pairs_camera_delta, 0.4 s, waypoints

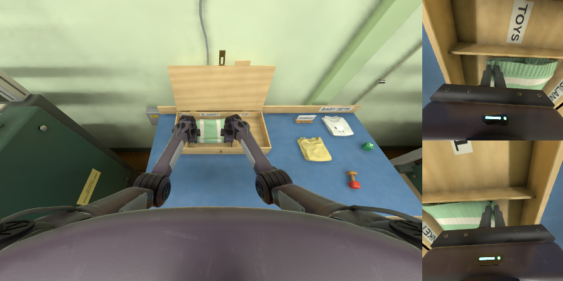R 91 -4 884, -8 42 90, -1 90 -43, 8. L -98 -3 884, 9 42 90, -1 -91 42, 7. Base. Head 0 57. Camera 785, 0 -54 -84

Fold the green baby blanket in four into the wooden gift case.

R: position x=+0 y=+16 z=-6 rotation rx=+5.2 ry=+0.2 rz=+0.5 grip=-3 | L: position x=-1 y=+14 z=-5 rotation rx=+5.1 ry=-0.4 rz=-0.6 grip=-3
